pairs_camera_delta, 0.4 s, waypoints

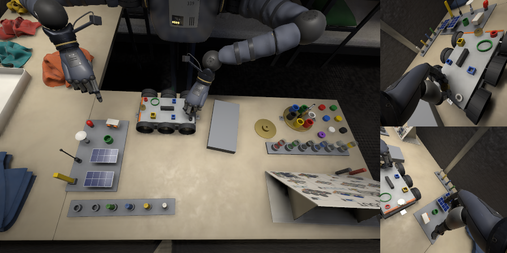R -321 -131 616, -6 46 89, 44 81 -39, 60, tips 15 -6 124, 15 94 126, 6 44 75, -10 40 66, -21 39 59. L 4 -81 794, -7 46 89, 50 -75 43, 18, tips 19 -31 124, 24 -63 124, 6 -64 125, -10 -43 56, -22 -42 51. Base. Camera 744, 6 -46 -89

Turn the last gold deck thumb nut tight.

R: position x=-23 y=+20 z=+24 rotation rx=+0.3 ry=-2.3 rz=-4.5 grip=-18 thumb thumb_x=+0 thumb_y=+9 thumb_z=+0 index index_x=+0 index_y=-20 index_z=+0 middle middle_x=+0 middle_y=+0 middle_z=+1 ring ring_x=+0 ring_y=+0 ring_z=+0 little little_x=+0 little_y=+0 little_z=+0 | L: position x=+4 y=-8 z=-17 rotation rx=+0.0 ry=-0.3 rz=-0.3 grip=+9 thumb thumb_x=+0 thumb_y=+5 thumb_z=+0 index index_x=+0 index_y=-4 index_z=+0 middle middle_x=+0 middle_y=-5 middle_z=+0 ring ring_x=-1 ring_y=+0 ring_z=-1 little little_x=+1 little_y=+1 little_z=+1
